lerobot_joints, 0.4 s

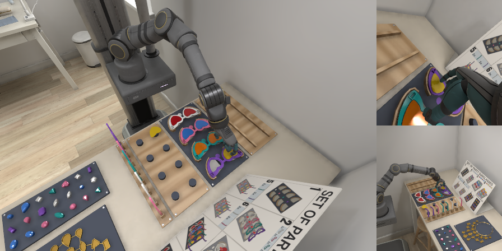R joints -44 59 -53 71 58 43 -21, 632 140 861, -12 -1 -99, 99 10 -12, 46, tips 13 0 101, 13 81 102, 5 37 62. Torso joints 497. Base. Camera 830 -128 1434, -50 29 -82, 52 85 -2
{"j1.pos": -43.6, "j2.pos": 59.1, "j3.pos": -53.5, "j4.pos": 70.7, "j5.pos": 58.1, "j6.pos": 43.2, "j7.pos": -21.4, "grip.pos": 57, "thumb_x.pos": 12.8, "thumb_y.pos": 0.3, "thumb_z.pos": 101.2, "index_x.pos": 12.6, "index_y.pos": 80.7, "index_z.pos": 102.3, "middle_x.pos": 5.3, "middle_y.pos": 36.7, "middle_z.pos": 61.6, "t1.pos": 496.8, "forward.pos": 0.0, "left.pos": 0.0, "turn_left.pos": 0.0}

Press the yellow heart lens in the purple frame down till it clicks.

{"j1.pos": -44.6, "j2.pos": 58.3, "j3.pos": -54.3, "j4.pos": 71.6, "j5.pos": 56.6, "j6.pos": 45.2, "j7.pos": -20.1, "grip.pos": 58, "thumb_x.pos": 12.9, "thumb_y.pos": -1.0, "thumb_z.pos": 102.1, "index_x.pos": 12.5, "index_y.pos": 79.8, "index_z.pos": 103.0, "middle_x.pos": 5.3, "middle_y.pos": 36.7, "middle_z.pos": 62.1, "t1.pos": 496.8, "forward.pos": -0.1, "left.pos": 0.2, "turn_left.pos": 0.0}
